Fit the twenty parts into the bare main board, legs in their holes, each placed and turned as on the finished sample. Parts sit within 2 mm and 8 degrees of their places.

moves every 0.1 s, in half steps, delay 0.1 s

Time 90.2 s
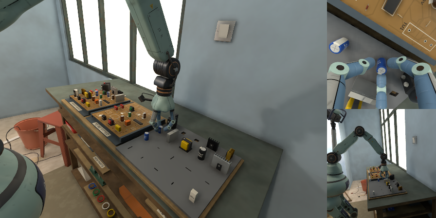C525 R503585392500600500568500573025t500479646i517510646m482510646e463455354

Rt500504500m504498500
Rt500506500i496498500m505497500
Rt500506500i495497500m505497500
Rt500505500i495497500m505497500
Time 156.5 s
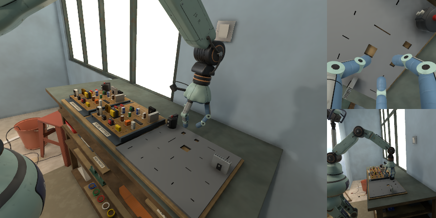C525 R532569375492599494568510572043t500471647i525515647m474515646e473457344

R575500401
R571508408
R563522419
R546532437
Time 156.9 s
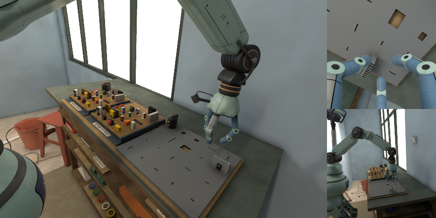C525 R548570354492599493568510573043t500471647i525515647m474515646e482461335

R530532458498500499500
R516522479
R507510493
hold
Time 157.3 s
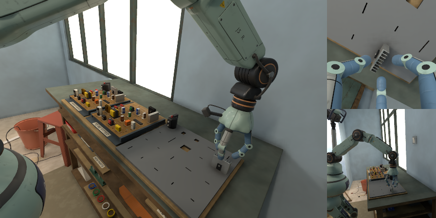C525 R554576346492599493568511573043t500471647i525515647m474515646e487467331

hold
hold
R499512502t500504500i496498500m504498501
R499524502
R500526500t500502499i497499499m501499500
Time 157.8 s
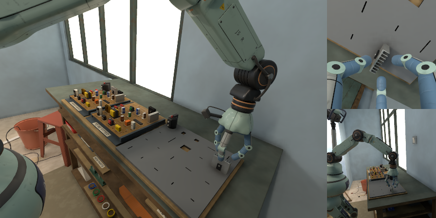C525 R554578346492599492568511572039t500473647i524514647m476514647e488468331

R500520500t500502499i497498499m502499499
R500512500t500501500i500499500
Rt500500501m501500500
hold
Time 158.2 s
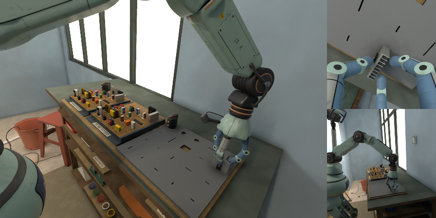C525 R554581347493599492568511572034t500475647i522512647m478513646e489471331

hold
Rt500506500i495498500m504498500
hold
Rt500506500i495498500m504497500
Rt500506500i495497500m504497500
Rt500506500i495497500m504497500
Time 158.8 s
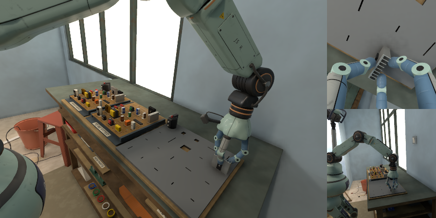C525 R554581347493599492568511572025t500480647i518510647m481511646e489471331

Rt500501499i495497500m504498500
Ri494496499m500500499
Ri494496499m499500500
Rt500504499i498498499m502498499
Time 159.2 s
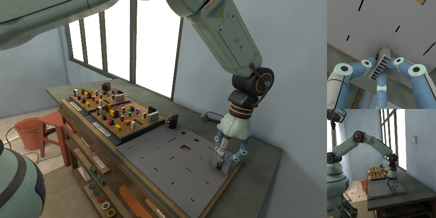C525 R554581347493599492568511572020t500481647i514509648m484510647e489471331

Rt500508498i495496497m507496498
R500498500t500508497m507496497
R499488502i496495497m505496498
R497472505t500506497i496495497
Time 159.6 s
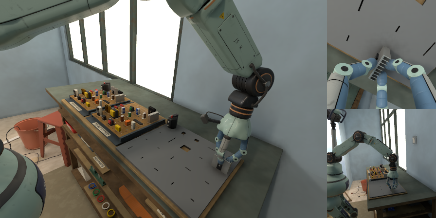C525 R554581347493599492568511572016t500483647i511509647m487509646e489470331

R486446517
R474426533
R453426557
R435438580
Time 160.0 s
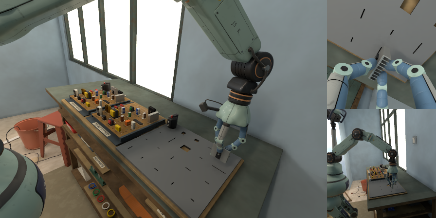C525 R551570350493599492568510573015t500482647i510508646m488509646e484463332

R424462596
R421484601
R419496605
R417498604
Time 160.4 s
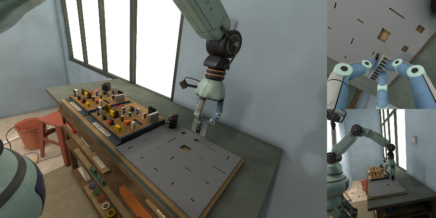C525 R535561370493599492568511573015t500482647i510508646m488509646e473454340

R418500602
R417500604
R417500604
R417500604
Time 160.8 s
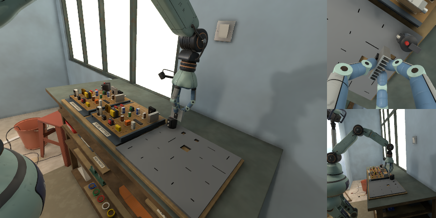C525 R517561393493599492568511572015t500482647i510508646m488509646e465453350

R420500603
R420500603
R417500604
R419502600
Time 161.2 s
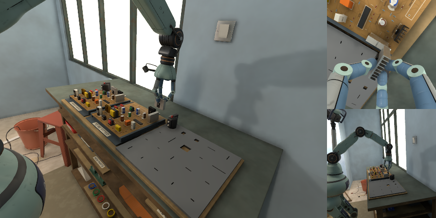C525 R499561415493599492568511572015t500482647i510508646m488509646e457456361

R430512588
R443524572
R462544547i498496498
R482558524502502501500
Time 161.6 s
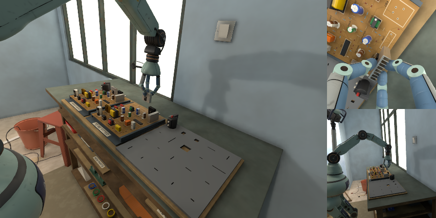C525 R483564435493599491568511572015t500482647i510508646m488509646e450463372

R493554510
R498536503
R500516500
hold
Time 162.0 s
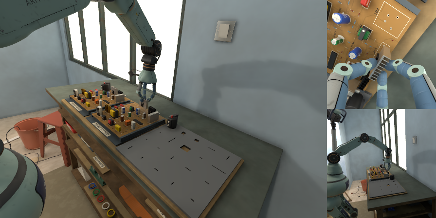C525 R480574438493599492569511572015t500483647i511508646m488509646e451469376

hold
hold
R498502499499500497500
R495504497501500491500
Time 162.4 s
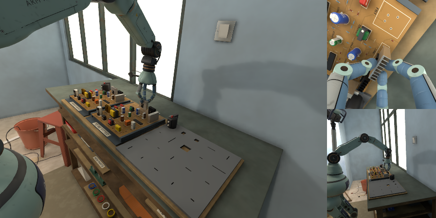C525 R481575438493599492569511572015t500483647i511508646m488509646e451469376

R493504496504500491500i498495499m502495498
R495504497
R499506497
R500508500i496496497m503497498
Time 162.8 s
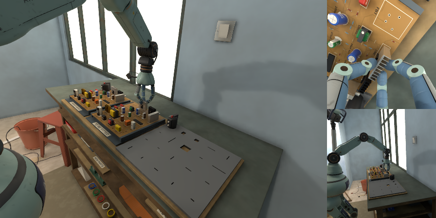C525 R480576438497600494569506572015t500482647i511508647m488508645e449467375

R500508500
R500506500
R500506500
hold
